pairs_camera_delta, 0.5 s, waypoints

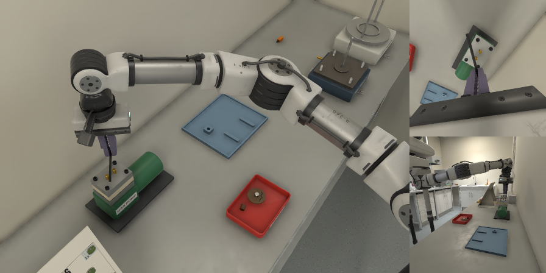R -214 30 865, -2 66 75, -99 8 -9, 4. Base. Camera 866, 3 -66 -75

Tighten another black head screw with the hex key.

position x=+1 y=+5 z=+5 rotation rx=-0.1 ry=+0.0 rz=+0.2 grip=-4 | base forward=+0 left=+0 turn_left=+0.0
